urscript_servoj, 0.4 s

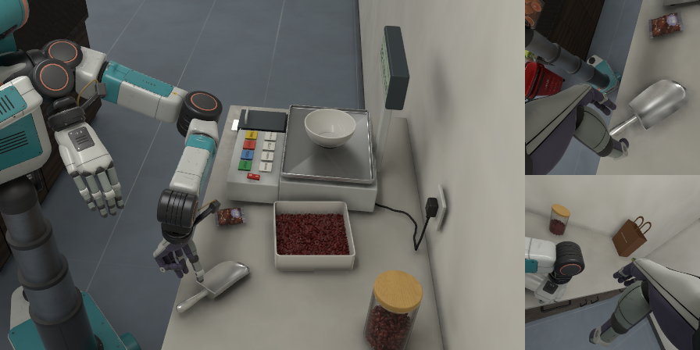R joints 107 13 -81 108 -108 100 -88, 443 86 389, 0 0 -100, 100 0 0, 93, tips 15 -10 122, 21 103 119, 4 105 123, -13 105 119, -28 101 98. L joints 66 45 -73 94 80 -95 -126, 501 221 99, 46 6 -88, 88 11 47, 56, tips 15 -12 122, 23 -84 123, 6 -82 123, -9 -31 78, -19 -32 70. Torso joints 515. Camera 1237 -175 1089, -59 49 -64, 63 78 1
servoj([1.8704, 0.2252, -1.4050, 1.8898, -1.8868, 1.7518, -1.5350]) # right
rq_move(0) # right
set_thumb([0.015, -0.010, 0.122]) # right
set_index([0.021, 0.103, 0.119]) # right
set_middle([0.004, 0.105, 0.123]) # right
set_ring([-0.013, 0.105, 0.119]) # right
set_little([-0.028, 0.101, 0.098]) # right
servoj([1.1454, 0.7815, -1.2725, 1.6472, 1.3879, -1.6654, -2.1927]) # left
rq_move(101) # left
set_thumb([0.015, -0.012, 0.122]) # left
set_index([0.023, -0.084, 0.123]) # left
set_middle([0.006, -0.082, 0.123]) # left
set_ring([-0.009, -0.031, 0.078]) # left
set_little([-0.019, -0.032, 0.070]) # left
set_torso([0.515])

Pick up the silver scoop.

servoj([1.1045, 0.7701, -1.2879, 1.6194, 1.3530, -1.6180, -2.2097]) # left
rq_move(147) # left
set_thumb([0.015, -0.019, 0.122]) # left
set_index([0.023, -0.075, 0.123]) # left
set_middle([0.006, -0.073, 0.123]) # left
set_little([-0.018, -0.033, 0.071]) # left
